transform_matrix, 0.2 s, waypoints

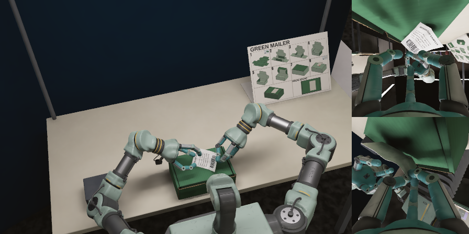R 470 -151 139, -30 74 -60, -89 -45 -11, 0, tips 0 -1 144, 10 -4 145, 6 8 141. L 494 -58 158, -17 -84 -52, 93 5 -37, 40, tips 0 28 147, 24 -14 146, -24 -14 146. Base. Camera -491 229 1409, 69 -16 -70, -26 -96 -4
right matrix: 0.350 -0.886 -0.303 0.470 -0.496 -0.450 0.743 -0.151 -0.795 -0.109 -0.597 0.139; gripper: 0.000; thumb: 0.000 -0.001 0.144; index: 0.010 -0.004 0.145; middle: 0.006 0.008 0.141
left matrix: -0.338 0.926 -0.167 0.494 0.546 0.049 -0.836 -0.058 -0.767 -0.374 -0.522 0.158; gripper: 0.040; thumb: 0.000 0.028 0.147; index: 0.024 -0.014 0.146; middle: -0.024 -0.014 0.146
base: 0.000 0.000 0.000

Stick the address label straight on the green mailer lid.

right matrix: 0.349 -0.887 -0.304 0.471 -0.496 -0.450 0.743 -0.151 -0.795 -0.109 -0.596 0.139; thumb: 0.000 0.007 0.139; index: -0.007 -0.003 0.136; middle: 0.008 -0.004 0.137
left matrix: -0.282 0.915 -0.288 0.539 0.624 -0.053 -0.780 -0.048 -0.729 -0.399 -0.556 0.158; thumb: 0.000 0.029 0.147
base: 0.000 0.000 0.001
